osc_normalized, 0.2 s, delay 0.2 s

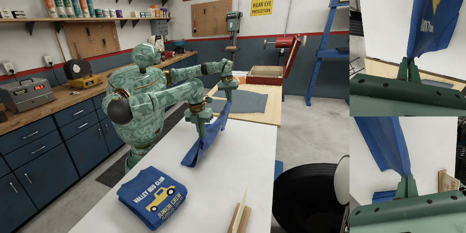R 555 -188 200, 16 0 -99, 99 -6 16, 4. L 577 233 200, 17 -1 -99, -98 5 -17, 5. Base. Camera 790 -806 631, -46 77 -45, 88 47 -8

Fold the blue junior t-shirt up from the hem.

[0.135, -0.003, 0.179, -0.011, -0.131, 0.009, 1.00, 0.110, 0.004, 0.180, -0.009, -0.121, 0.016, 0.89, 0.000, 0.000, 0.000]
